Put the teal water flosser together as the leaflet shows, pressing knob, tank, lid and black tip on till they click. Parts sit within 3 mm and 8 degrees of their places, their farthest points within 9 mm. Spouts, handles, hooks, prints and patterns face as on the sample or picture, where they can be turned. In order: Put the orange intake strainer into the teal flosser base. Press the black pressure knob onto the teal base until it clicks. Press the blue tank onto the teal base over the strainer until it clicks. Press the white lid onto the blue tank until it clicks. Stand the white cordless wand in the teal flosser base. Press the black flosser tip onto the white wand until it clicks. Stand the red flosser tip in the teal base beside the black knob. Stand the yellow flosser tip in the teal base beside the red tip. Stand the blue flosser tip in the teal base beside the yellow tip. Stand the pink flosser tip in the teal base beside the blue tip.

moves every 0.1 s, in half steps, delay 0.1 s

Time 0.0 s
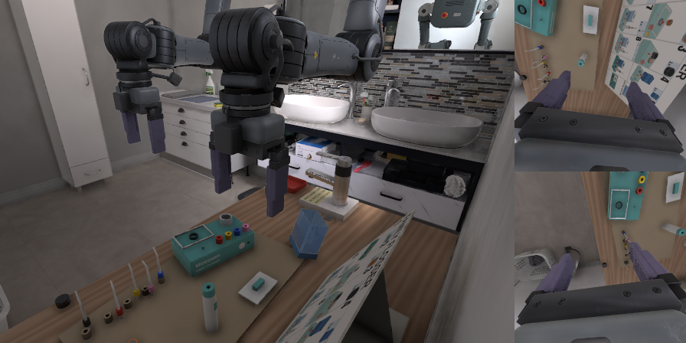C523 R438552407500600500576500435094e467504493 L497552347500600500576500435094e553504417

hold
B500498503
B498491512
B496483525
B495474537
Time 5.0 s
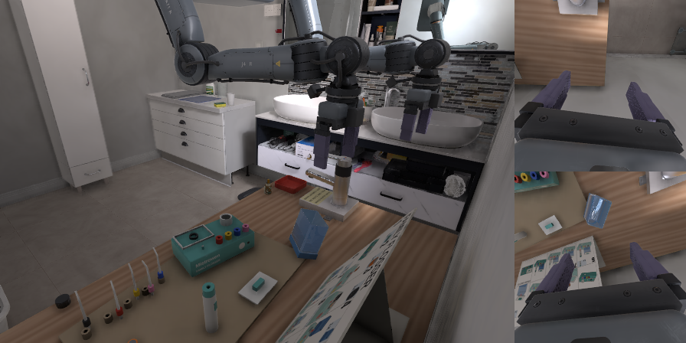C523 R545561401500600500576500565094e465512443 L614562450500600500576500565094e553512516

R500544500e500542500 L500544500e500540500
R500538500e500540500 L500538500e500540500
R500536500e500540500 L500536500e500540500
R500540500e500540500 L500538500e500540500
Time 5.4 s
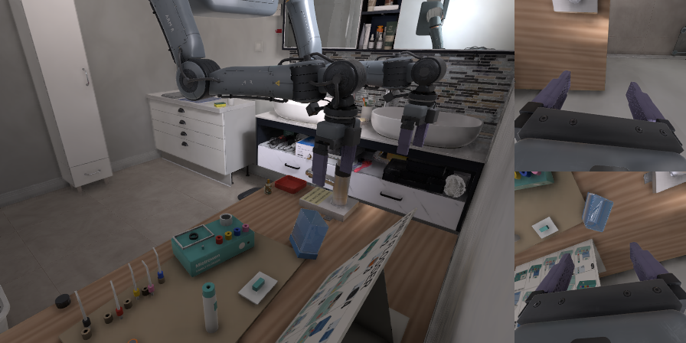C523 R545570401500600500576500565094e465519443 L614570450500600500576500565094e553519516

R498540500e500540500 L500538500e500540500
R500530500e500540500 L500530500e502540500
R500514500e500528498 L500516500e502528500
hold
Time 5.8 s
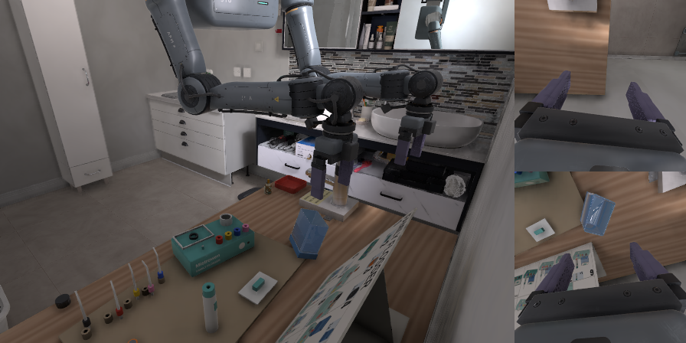C523 R544577401500600500576500565094e465530443 L614578450500600500576500565094e553530516

hold
hold
hold
hold
R504502500498498500500
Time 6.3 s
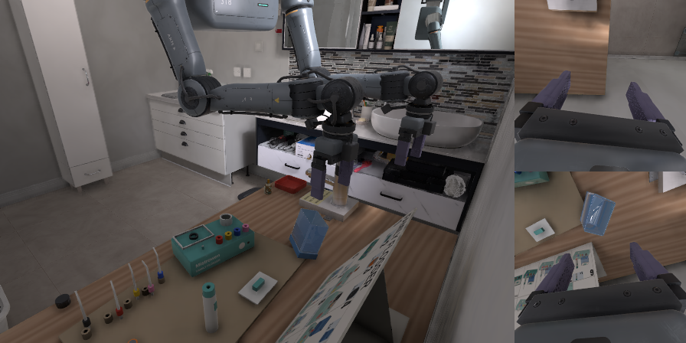C523 R545577401500600500576500565094e465529443 L614577450500600500576500565094e553529516

R518500498496492498500
R540498495490480496500
R564498495484468494500
R584496498480456492500
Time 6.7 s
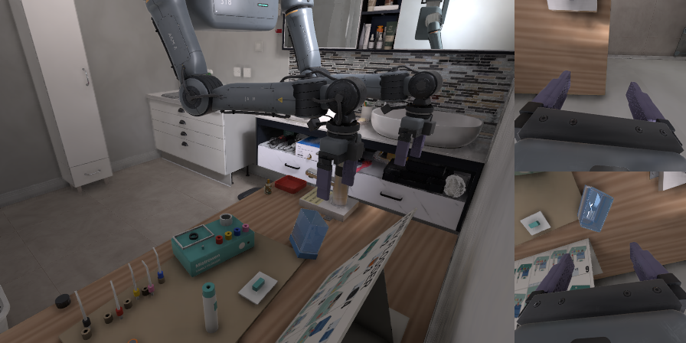C523 R551577400502600494569503573094e468528440 L614577450500600500576500565094e553530516

R602492504476444490500e545474467
R612492512476436490500e549466461
R612496522478430490500e555458459
R605500534480424492500e557452459
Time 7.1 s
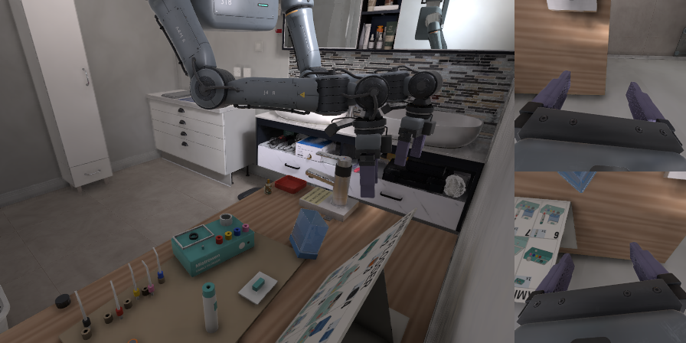C523 R570576401512598482538513592094e476522434 L614577450500600500576500565094e553530516

R585504540484420496500e557446459
R559510537490422502500e555442461
R529516531496426510500e553438465
R500518518500434516500e549436467
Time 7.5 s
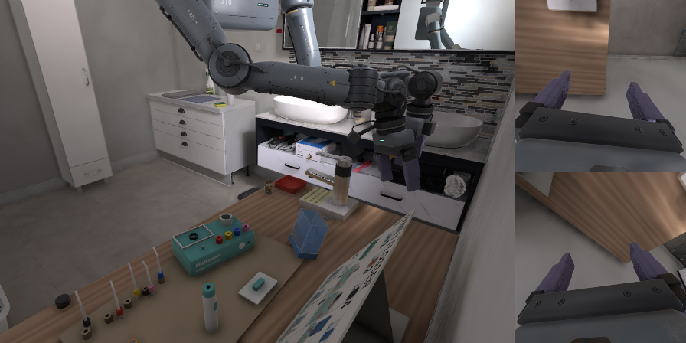C523 R590578409526595482474525593094e492507423 L614577450500600500576500565094e553530516

R474514504504442520500e545436471
R454506487506454524500e538436475
R444498477508466526500e534440481
R442490473508476526500e530448487
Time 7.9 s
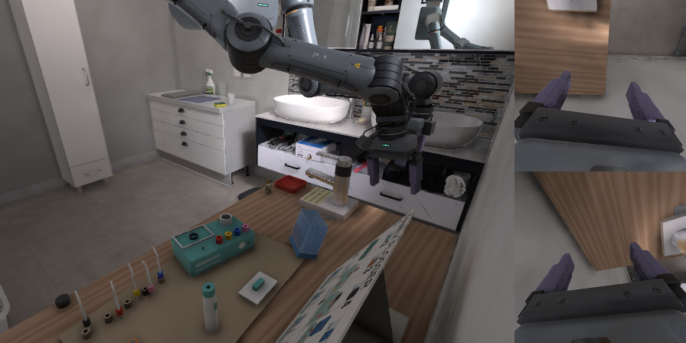C523 R584580409516599494436515575094e500494417 L614577450500600500576500565094e553529516

R446486475508482522500e524456490
R458484479506488516500
R474488486504494512500
R488496494
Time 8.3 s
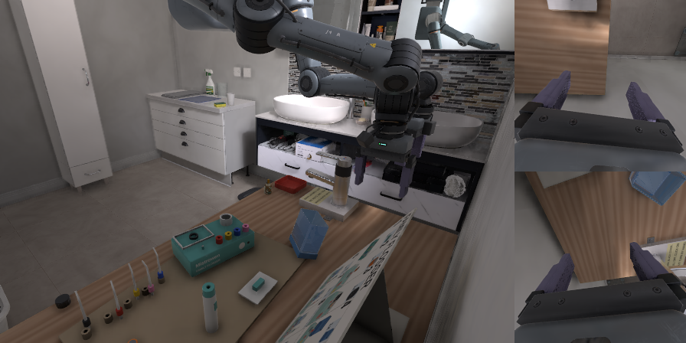C523 R573577403502600499426502567094e503487416 L614577450500600500576500565094e553529516

hold
hold
R498502500
R498500500500500500460
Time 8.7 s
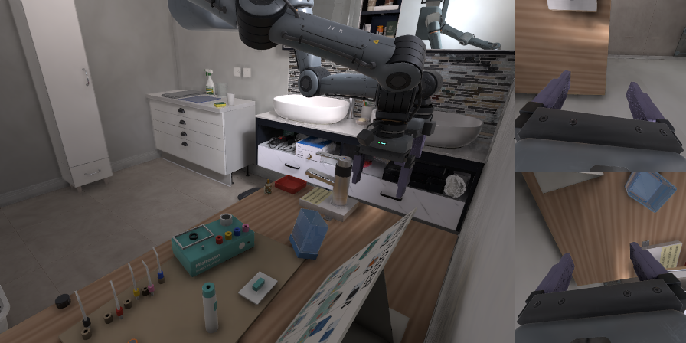C523 R573577403500600500426500567094e503486416 L614577450500600500576500565094e553529516

R492502498500500500460
R482502496500500500460
R460508493
R436516489
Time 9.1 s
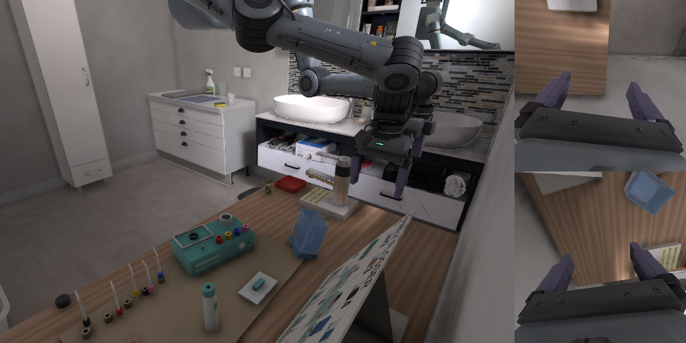C523 R570577403500600500426500567087e498490411 L614577450500600500576500565094e553529516

R416522484500500500460
R404526480500500500468e405542446
R400528480e405522442
R400528480e407502442
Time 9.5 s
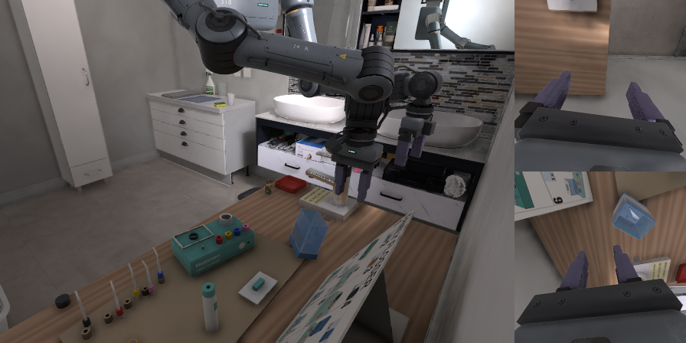C523 R553581400500600499426500567037e482498403 L614578450500600500576500565094e553530516

R402528478e411488444
R402528476e415482450
R405528470e415490464
R407528462500498500500
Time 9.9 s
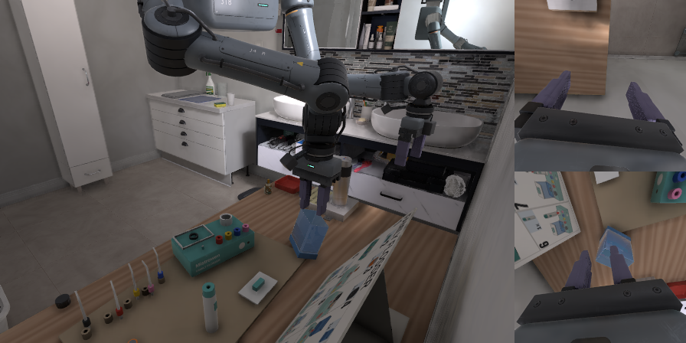C523 R528588394500600499426500567034e457496389 L614577450500600500576500565094e553529516

R409530458
R411530454
R411530452
R411528452
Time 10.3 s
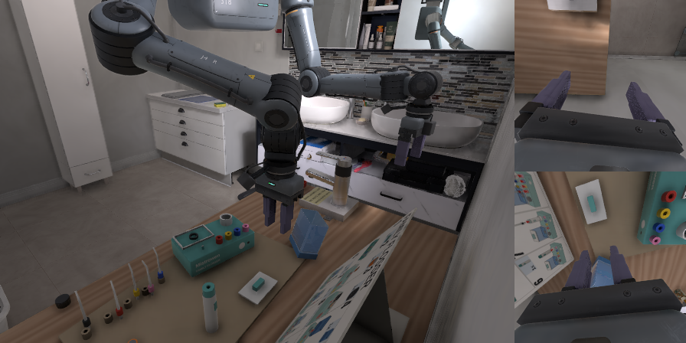C523 R508595385500600499425500566034e438496386 L614577450500600500576500565094e553529516

R409528454
R409530454500498500500
R411530452
R415528448
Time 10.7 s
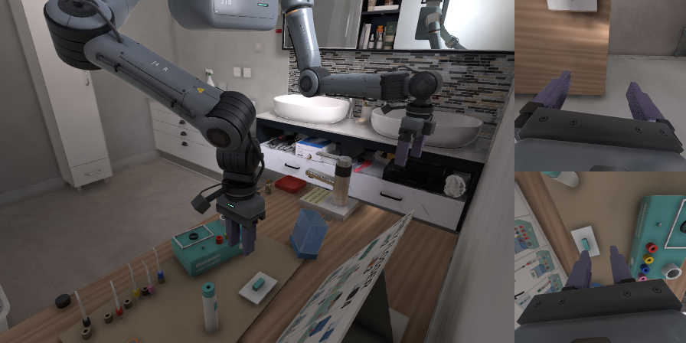C523 R490601376500600500425500566034e427494386 L614577450500600500576500565094e553529516

R419528443
R419528439
R423528435
R425528431
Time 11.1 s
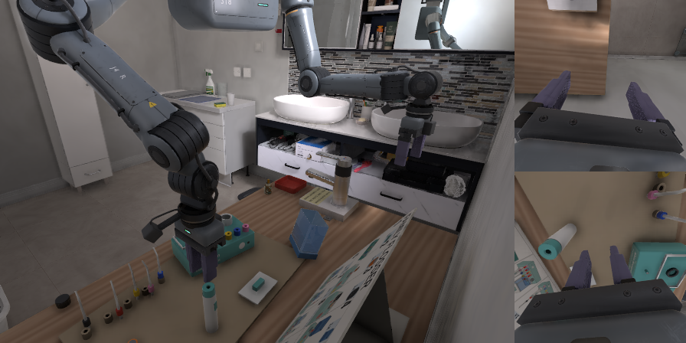C523 R469608362500600500425500566034e417491387 L614577450500600500576500565094e553529516

R427528431
R427528431
R433526437500498500500
R443524447
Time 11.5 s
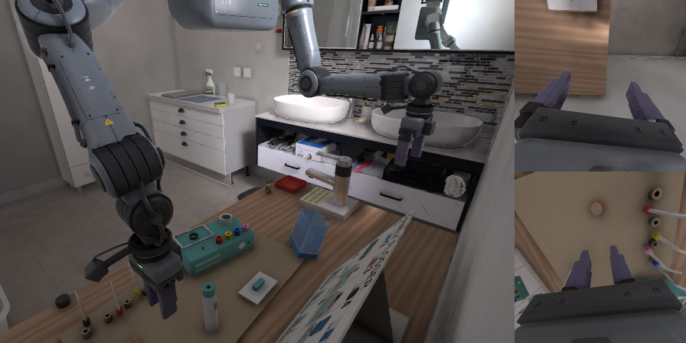C523 R454614348500600500425500566034e418492388 L614577450500600500576500565094e553529516

R461520461
R476516478
R488510488
hold
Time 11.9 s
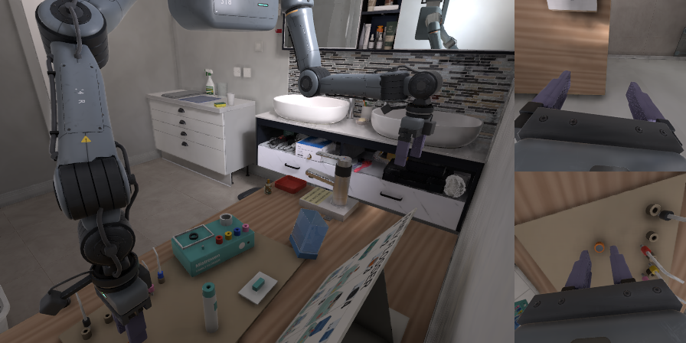C523 R444619339500600500424500565034e425496388 L614577450500600500576500565094e553529516

hold
hold
R502506500
R502514502
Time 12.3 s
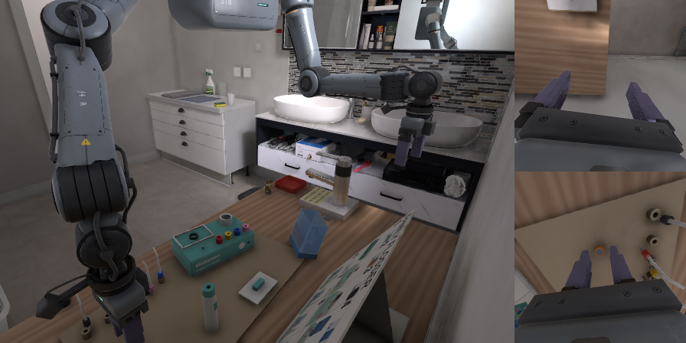C523 R444619339500600500424500565034e425496388 L614577450500600500576500565094e553529516

R504522502
R502524500
R502518500
R500510500498500500480
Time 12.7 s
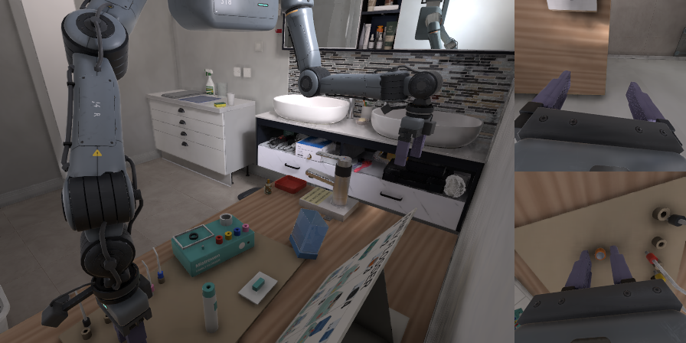C523 R445624339500600500424500565034e432501390 L614577450500600500576500565094e553529516

R498506500
hold
hold
hold
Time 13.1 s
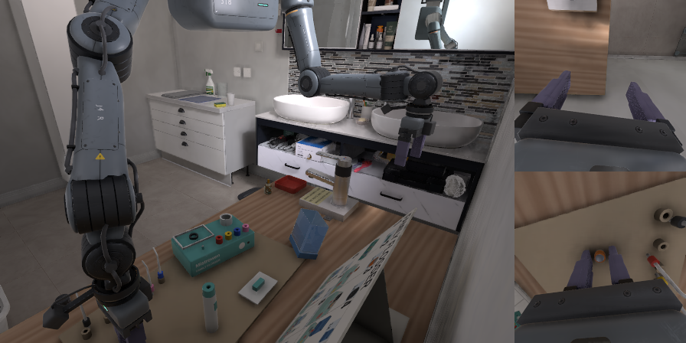C523 R444625339500600499424501565017e432501391 L614577450500600500576500565094e553529516

R500500500
hold
R500500500500500500496
R500500500
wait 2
R502492502
R504482504
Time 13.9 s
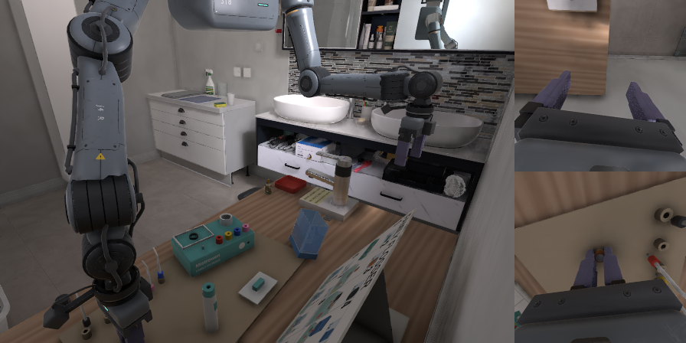C523 R444625339500600499424501565017e432501391 L614577450500600500576500565094e553529516

R512472516
R525466532502500500500
R537466557
R543470577
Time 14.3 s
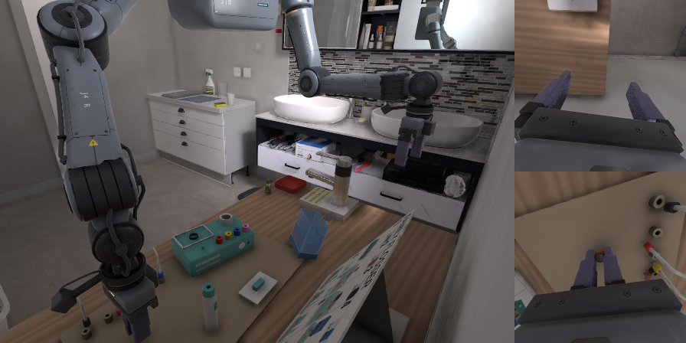C523 R447619343500600499424500565017e422496389 L614578450500600500576500565094e553529516

R536472593
R528474601
R520476604
R516476608
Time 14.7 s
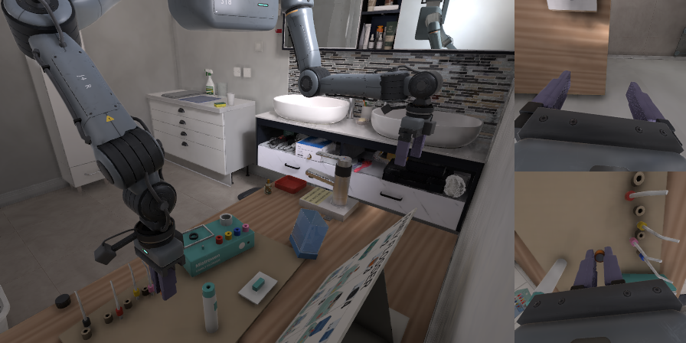C523 R456612365500600499424500565017e407490391 L614577450500600500576500565094e553529516

R512476608e470484505
R510476606
R508478602
R506486596
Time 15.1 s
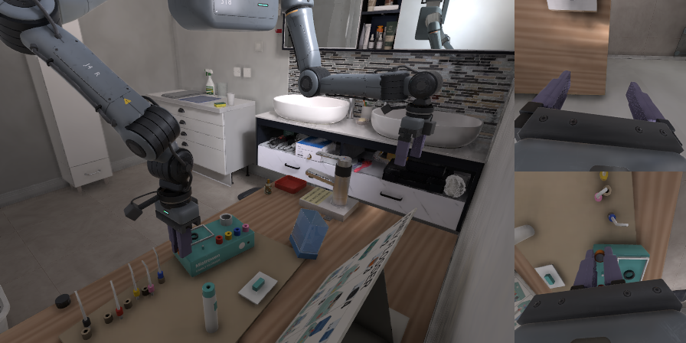C523 R459606389500600499424500565017e401488392 L614577450500600500576500565094e553529516

R507500576
R505512552
R501518528
R500518512
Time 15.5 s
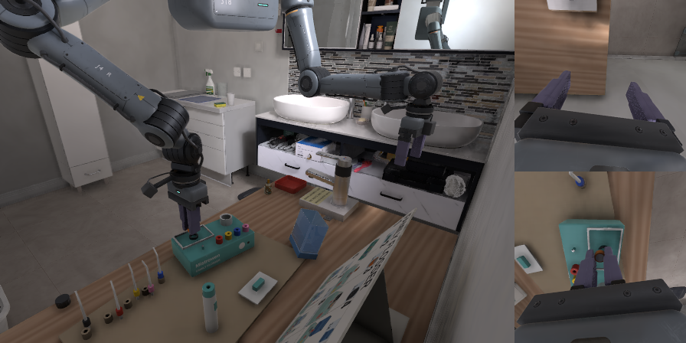C523 R460607404500600500424500565017e400491394 L614577450500600500576500565094e553529516

R500510502
hold
hold
R500504500
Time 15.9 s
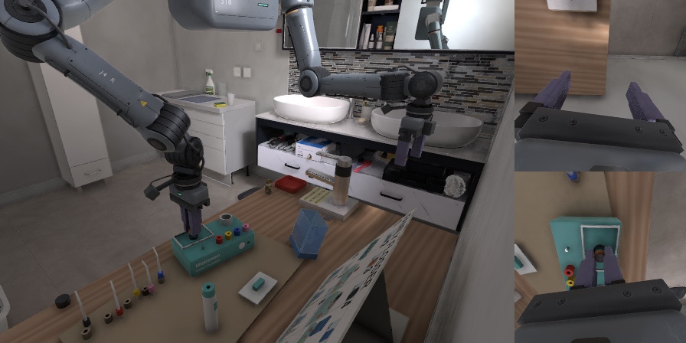C523 R460608405500600500424500565017e401491395 L614577450500600500576500565094e553529516

R502506500
R502508500
R500510500
R500510500
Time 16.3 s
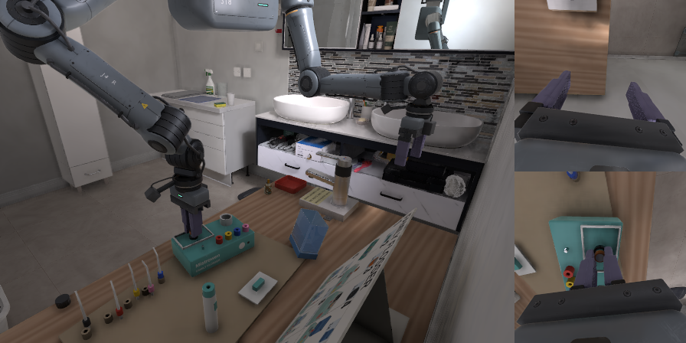C523 R460610405500600500424500565017e401492395 L614577450500600500576500565094e553529516

R500510500
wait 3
R500500500500500500511
hold
hold
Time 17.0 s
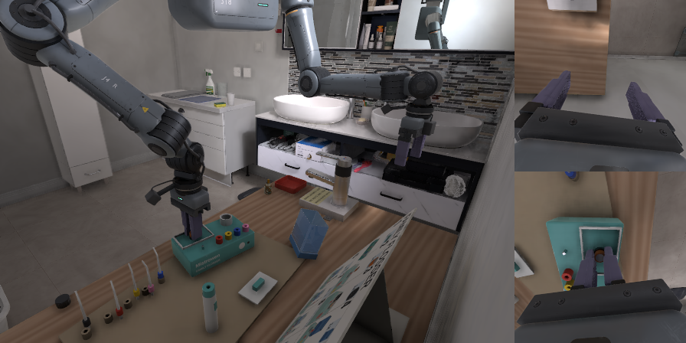C523 R460612405500600500424500565017e402493395 L614577450500600500576500565094e553529516

hold
hold
hold
R500498500
R500490500
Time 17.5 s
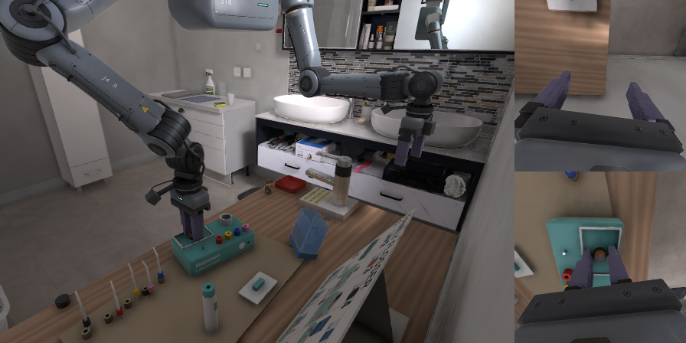C523 R460611405500600500424500565028e402493395 L614577450500600500576500565094e553529516

R498480498
R490470496
R476464492500500500515
R454474487
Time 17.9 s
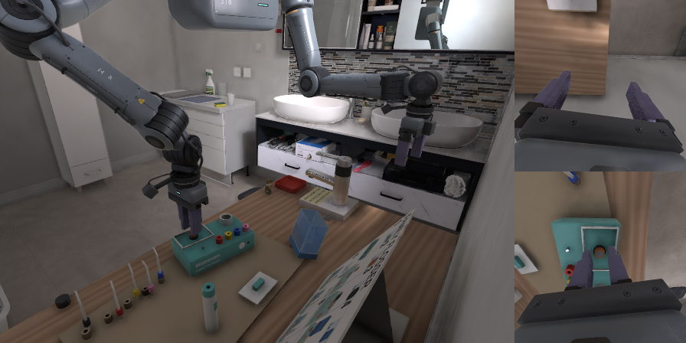C523 R459606404500600500424500565028e400491395 L614577450500600500576500565094e553529516

R432492481
R416508476
R411518468
R411522460
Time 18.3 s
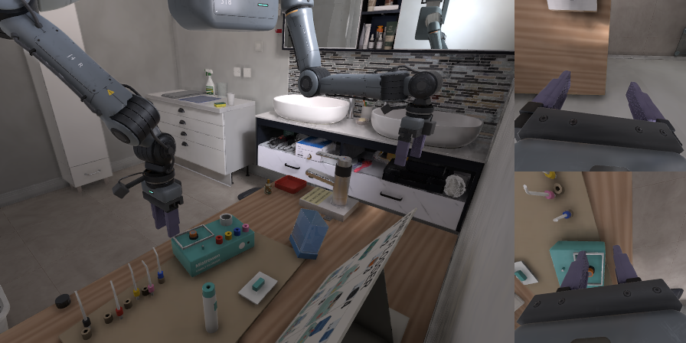C523 R443605400500600500424500565043e391482396 L614577450500600500576500565094e553529516

R411524454
R413524450
R415522450
R419522445
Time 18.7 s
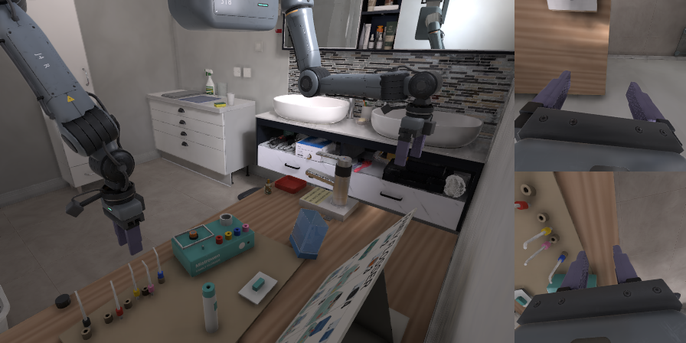C523 R421611388500600500424500565043e385475398 L614577450500600500576500565094e553529516

R421524441
R427522437
R431522435
R439522439e516520494
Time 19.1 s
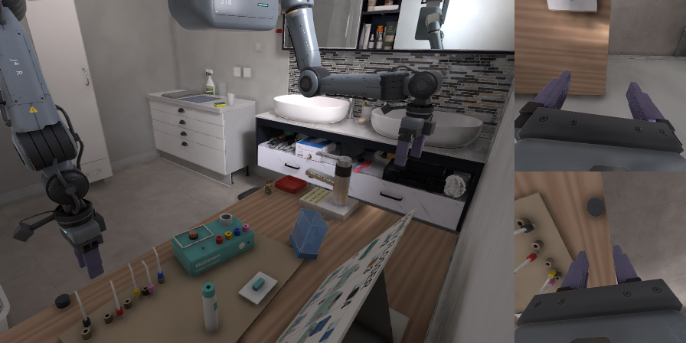C523 R406616376500600500424500565043e385476398 L614577450500600500576500565094e553529516

R451520447
R469516461498500502500
R482512482
R492506494
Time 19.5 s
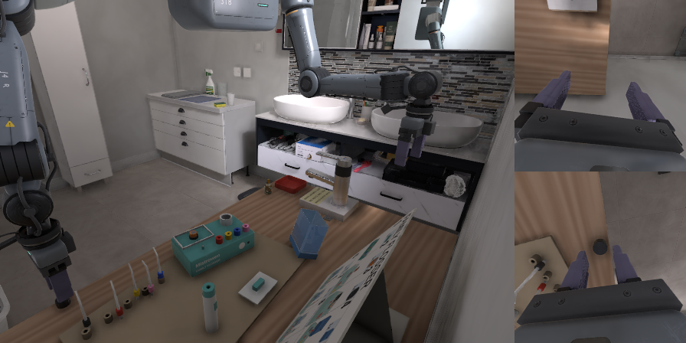C523 R396620366500600500424500565043e388481398 L614577450500600500576500565094e553530516

hold
hold
hold
R502506502
R502514502
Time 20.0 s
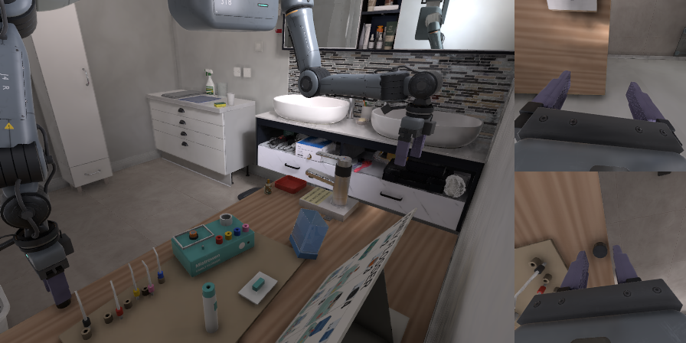C523 R395620366500600499424500565043e389482398 L614577450500600500576500565094e553530516

R504522502
R504526502
R502520500
R500512500500500500460
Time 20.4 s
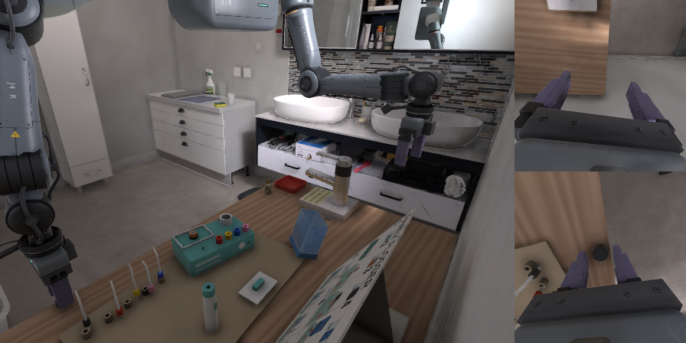C523 R396625366500600500424500565043e392487398 L614577450500600500576500565094e553530516

R500504498500500500460
R500502500500500500460
hold
R500502500500500498473
